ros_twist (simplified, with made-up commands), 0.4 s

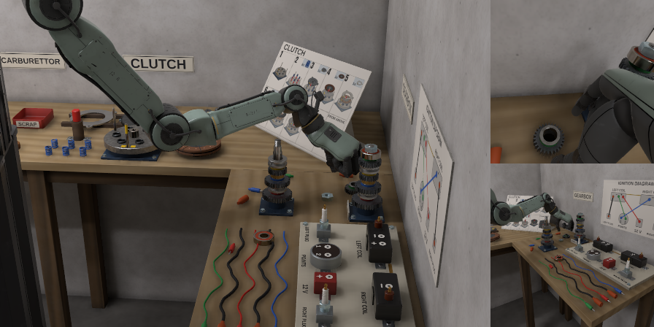R 793 127 951, 26 23 -94, 69 -73 1, 46, tips 19 12 149, 20 101 150, 8 53 89, -13 48 80. Base. Camera 312 -1552 1786, 11 90 -42, 99 -12 -1

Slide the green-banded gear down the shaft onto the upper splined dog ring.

twist: {linear: {x: 0.034, y: 0.017, z: -0.043}, angular: {x: -0.02, y: 0.00, z: -0.14}}
gripper: {position: 0.046}
thumb: {thumb_x: 0.000, thumb_y: 0.000, thumb_z: 0.000}
index: {index_x: 0.000, index_y: 0.000, index_z: 0.000}
middle: {middle_x: 0.000, middle_y: 0.000, middle_z: 0.000}
ring: {ring_x: 0.000, ring_y: 0.000, ring_z: 0.000}
cmd_vel: {linear: {x: 0.000, y: 0.000}, angular: {z: 0.000}}
